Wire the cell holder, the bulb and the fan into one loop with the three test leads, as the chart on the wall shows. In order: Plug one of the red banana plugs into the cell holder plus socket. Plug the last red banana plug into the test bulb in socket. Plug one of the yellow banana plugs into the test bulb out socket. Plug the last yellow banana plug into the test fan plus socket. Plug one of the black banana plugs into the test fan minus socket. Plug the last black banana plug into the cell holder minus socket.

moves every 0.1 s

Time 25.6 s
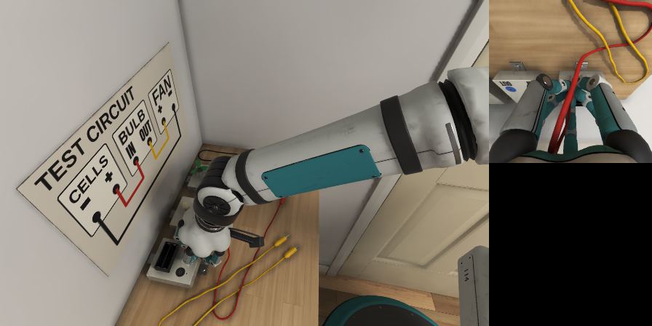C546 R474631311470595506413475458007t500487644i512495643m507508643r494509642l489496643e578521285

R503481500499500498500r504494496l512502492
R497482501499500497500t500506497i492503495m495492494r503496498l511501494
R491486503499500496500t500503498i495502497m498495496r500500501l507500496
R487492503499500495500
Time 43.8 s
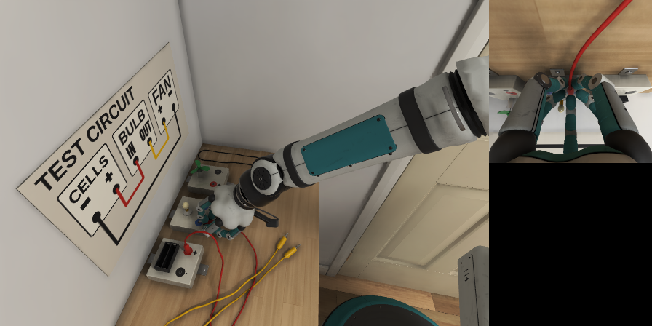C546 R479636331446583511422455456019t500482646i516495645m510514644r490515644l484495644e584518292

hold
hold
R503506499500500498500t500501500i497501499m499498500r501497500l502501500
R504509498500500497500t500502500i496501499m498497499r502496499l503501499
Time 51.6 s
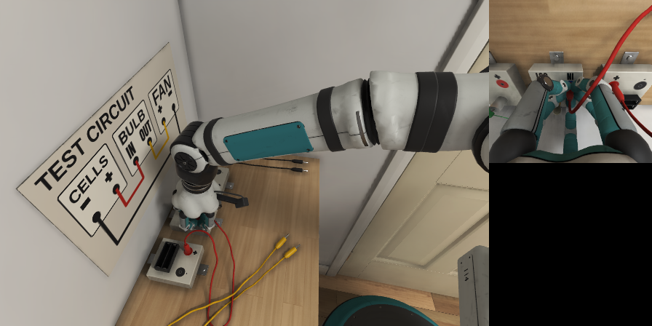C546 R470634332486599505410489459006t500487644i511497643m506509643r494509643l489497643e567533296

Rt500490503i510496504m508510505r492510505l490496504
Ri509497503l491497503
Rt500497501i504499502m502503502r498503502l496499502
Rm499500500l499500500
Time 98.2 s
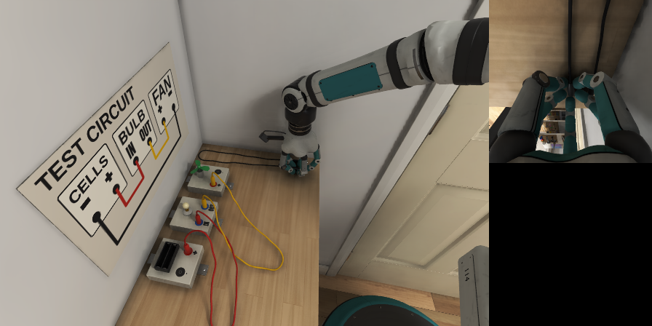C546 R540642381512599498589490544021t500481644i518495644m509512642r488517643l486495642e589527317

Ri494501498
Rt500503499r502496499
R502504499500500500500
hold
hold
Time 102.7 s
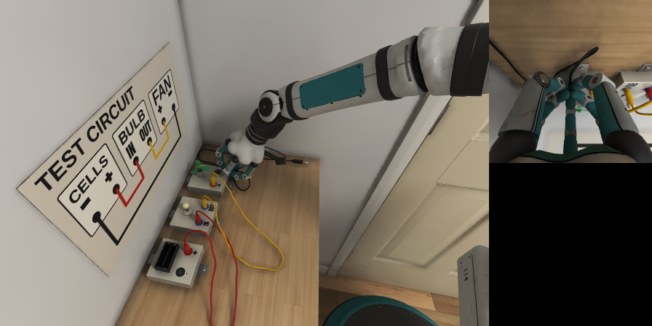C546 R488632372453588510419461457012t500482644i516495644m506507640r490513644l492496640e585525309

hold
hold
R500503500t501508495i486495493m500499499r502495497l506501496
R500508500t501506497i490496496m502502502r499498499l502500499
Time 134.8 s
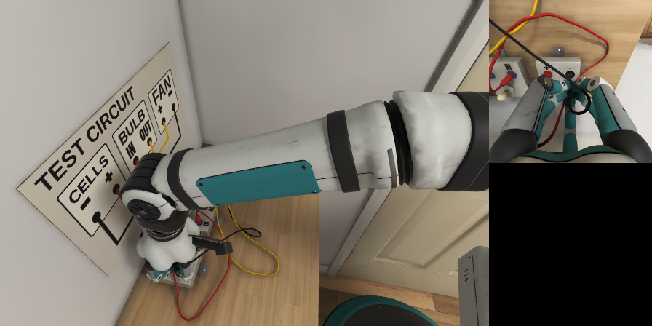C546 R464625302488599502409490459006t500487645i513498644m506509644r494508643l490496644e566530283

R505505499503500502500
R504505499502500502500
R502504500
R500504502
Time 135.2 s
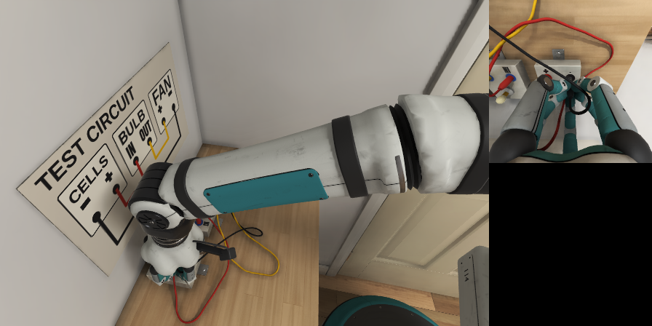C546 R465628301487599504410490459006t500487645i513498644m506509644r494508643l490496644e567529283

R499503502
R498502501
R499502501
R500503500
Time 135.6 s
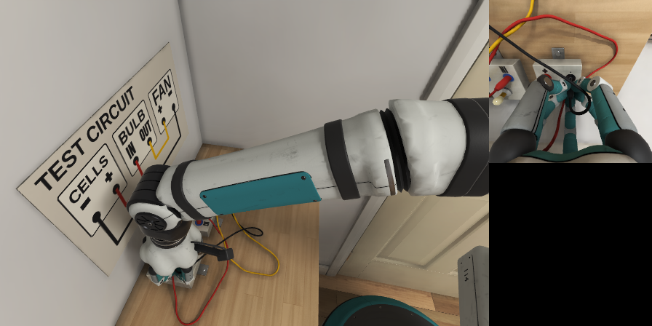C546 R463629302487599504410490459006t500487645i513498644m506509644r494508643l490496644e566530283

R502504500
R502506500t500508496i489502494m494491494r505494495l511504494
R502504500t500506497i491501495m495492495r504495496l509503495
Rt500508496i489501494m494491493r505494495l511504493
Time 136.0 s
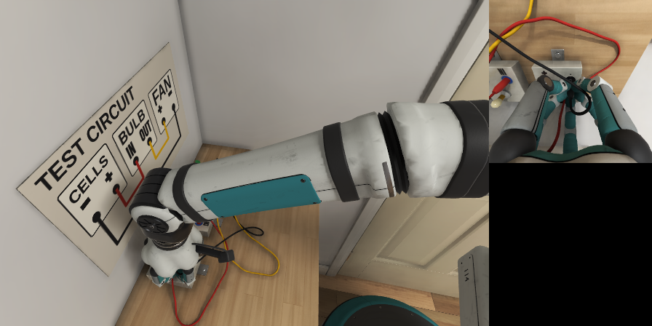C546 R464631302487599505410490459006t500487645i512498644m506509644r494508643l490497644e566531283

Rt500509495i487502493m493489492r506492494l513504492
Rt500510495i485502492m492488491r507491493l514505491
Rt500510494
hold
Rm492487491
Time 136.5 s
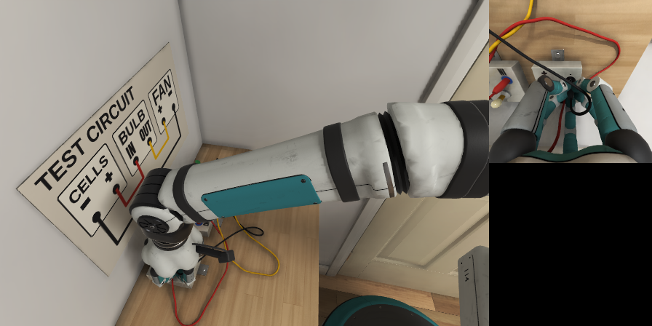C546 R464631301487599505410490459005t500488644i512499644m506509644r494508643l490497644e566531283

R501502501t500513492i482503488m490484487r510487489l518506487
R501504501t500521486i472507478m483476477r516479479l528509477
R501507501t500523483i469508474m481473473r518477475l531510473
R501508500t500523483i469507474r518477475
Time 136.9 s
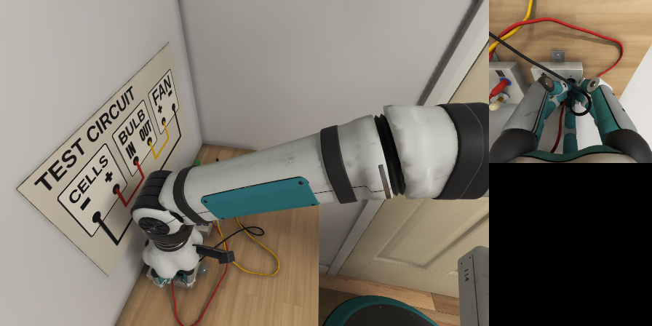C546 R464632302487599504410490459004t500489644i511500643m505509644r494507642l491497643e565531283

R501507500m482473473l531510473
R501509500
R501511500
R501511500
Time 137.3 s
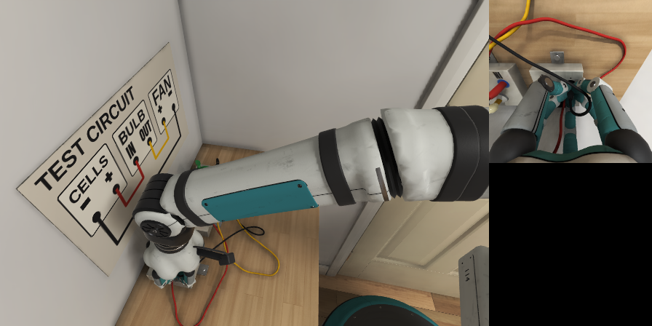C546 R464634302486599505410490459004t500489644i511500643m504509643r494507642l491497643e565532283

R501509500
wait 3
R501503500
R501498500
R501497500
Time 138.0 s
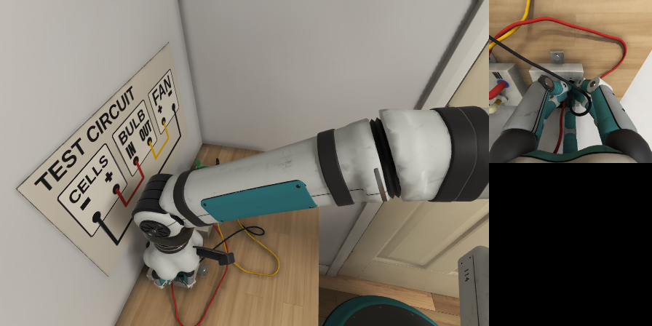C546 R464634302487599504410490459004t500489644i511500643m505509644r494507642l491497644e565532283

hold
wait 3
R501499500t500521486i472506478m483475476r516479479l528509476
Rt500510494i484502490m491486489r509489491l516505489
Rt500498501i500497501m501500500r499502502l499500500
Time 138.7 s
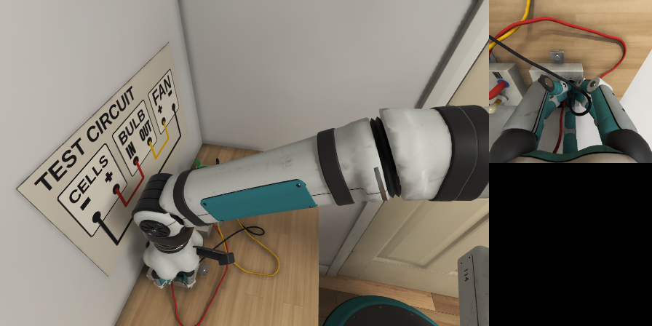C546 R464633302487599504410490459005t500488644i512499643m505509644r494507643l490497644e565531283

Rt500494502i506495503m505506503r496508504l492498503
Rt500494502i506494503m507506503r495509504l492498503
Rt500494502i506495503m506506503r496506503l492498503
Rt500498501i503498502m502502501
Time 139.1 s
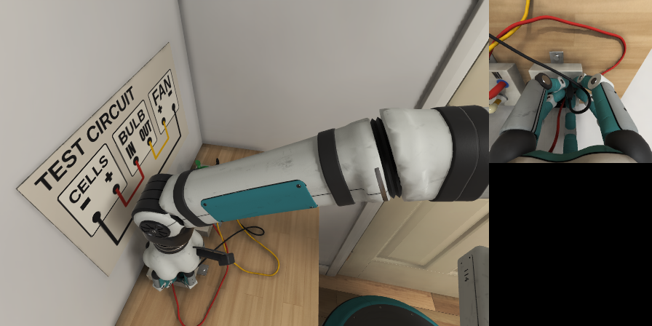C546 R464634301487599504410490459019t500481647i518494647m511515647r491512645l482494647e565531283

Ri500500501
Rt500499500i501500500m500501500r496505502l496499500
R502496501r495506502
R502491501i501500499r495507502l498499499
R502485500500500502500t500497499i504499499m502503499r493509502l496498499
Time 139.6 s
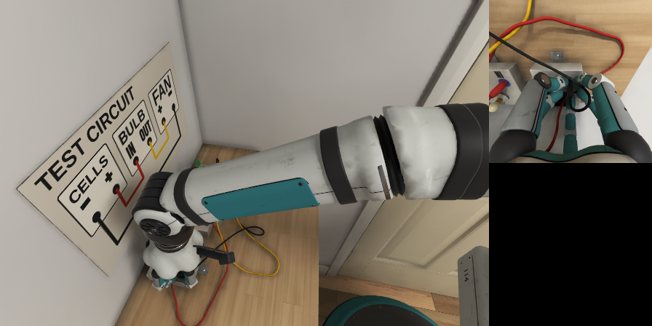C546 R464632302486599504410489459023t500480647i519494647m511516647r488516647l479494647e566531283

R503480500500500503500t500499500i501500500m501501500r497504501l498499500
R504474500500500504500t500496500i504499500m503504500r498502500l495498500
R504471500500500505500i503499500r500500499l495498500
R503471500t500497500
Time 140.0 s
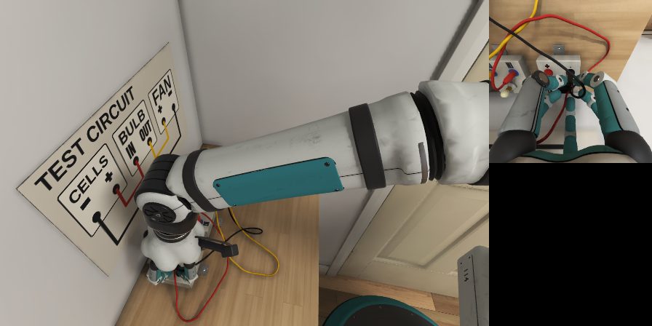C546 R465622301481598504410484459032t500477647i522493646m513519647r485520647l475492646e571525282

R503471500
R507464501501500503500t500496500i504499500m503503500r498503500
R515457501502500507500t500493500i508498500m504506500r496505500l496499500
R530460503504500509500t500490500i511497500m506508500r494508500l494498500
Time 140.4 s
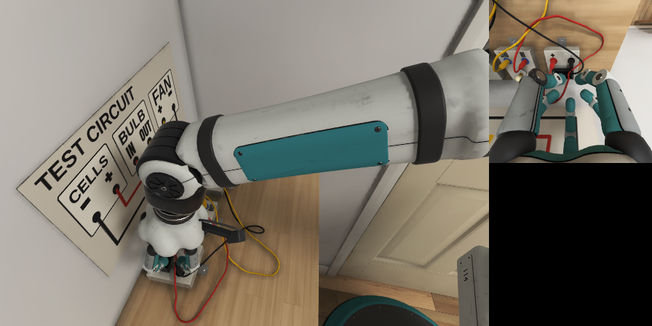C546 R467608302475597506411479459039t500472647i526492646m516522647r484522646l472491646e580519281

R541469504505500511500t500489500i511496500m507509500r494509500l491497500
R548478505505500512500t500489500i511496500m507510500r493510500l489497500
R550483505505500513500t500490500i510497500m507509500r494509500l490497500
R551486506505500512500t500493500
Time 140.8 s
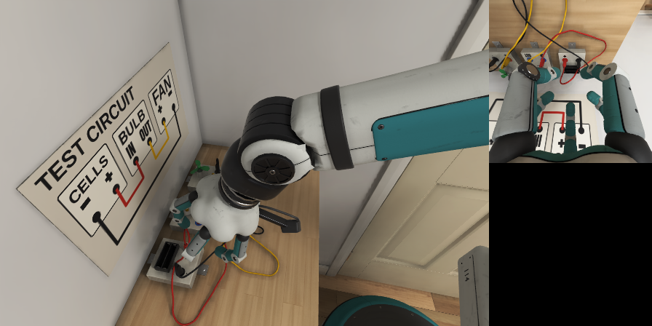C546 R486597304458590512416467457065t500459647i539487646m524533647r476533646l461488646e606507277

R551487506505501511500
R547488505504501510500l498499500
R541490504503500508500r499501500
R531492504502500504500
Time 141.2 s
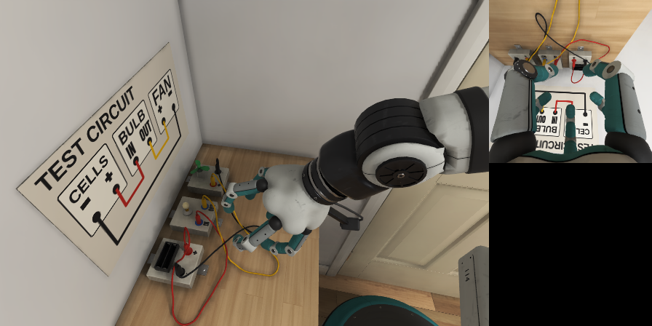C546 R505592306445581518422457455073t500455647i543486646m526536647r474536646l458486646e632505272

R521495503501500502500
R510498502
R503499501
hold
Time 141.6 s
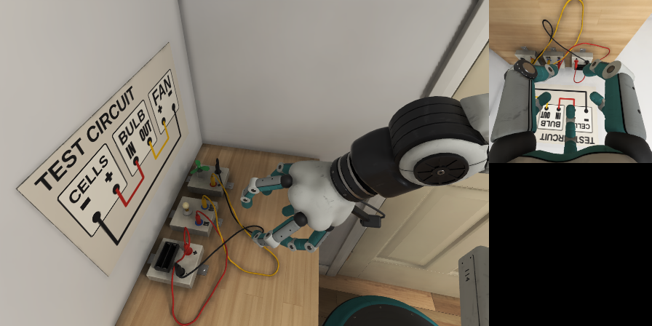C546 R510591307443580518423456454073t500455647i543486646m526536647r474536647l457486646e638505270

hold
hold
hold
hold
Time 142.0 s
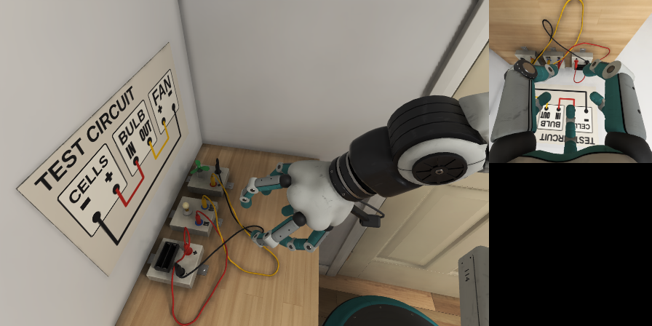C546 R510591307443580518423456454073t500455647i543486646m526536647r474536647l457486646e638505270

hold
hold
hold
hold
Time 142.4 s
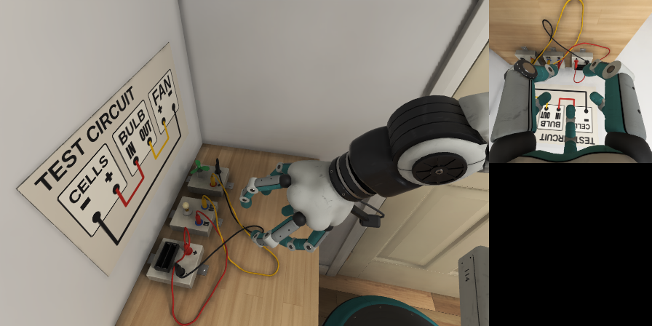C546 R510591307443580518423456454073t500455647i543486646m526536647r474536647l457486646e638505270

done
